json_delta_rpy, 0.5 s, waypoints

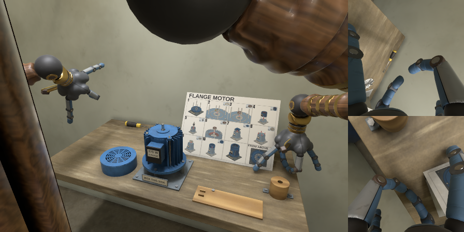R 706 -467 12, 0 1 -100, 93 37 1, 4, tips 0 -11 162, 129 0 170, 0 12 162, -127 0 172. L 582 408 290, 78 26 -57, -6 94 35, 24, tips 0 22 163, 144 0 160, 0 -22 163, -146 0 157. Base. Camera -138 -316 569, 85 35 -39, 37 -93 -2

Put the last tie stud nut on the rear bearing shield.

{"right": {"position": {"x": -5.6, "y": 8.3, "z": 122.5}, "rotation": {"roll": -0.1, "pitch": 0.1, "yaw": 3.5}, "grip": 0.00, "thumb": {"thumb_x": 0.0, "thumb_y": 2.5, "thumb_z": -1.3}, "index": {"index_x": -7.4, "index_y": 0.0, "index_z": 5.0}, "middle": {"middle_x": -0.1, "middle_y": -3.7, "middle_z": -2.2}, "ring": {"ring_x": 5.6, "ring_y": 0.0, "ring_z": 2.5}}, "left": {"position": {"x": -0.3, "y": 0.1, "z": 0.2}, "grip": 0.13, "thumb": {"thumb_x": 0.0, "thumb_y": -0.1, "thumb_z": 0.0}, "index": {"index_x": 2.8, "index_y": 0.0, "index_z": -2.8}, "middle": {"middle_x": -0.4, "middle_y": -0.3, "middle_z": 0.0}, "ring": {"ring_x": -0.1, "ring_y": 0.0, "ring_z": 0.0}}, "base": {"forward": 0.0, "left": -0.1, "turn_left": 0.0}}
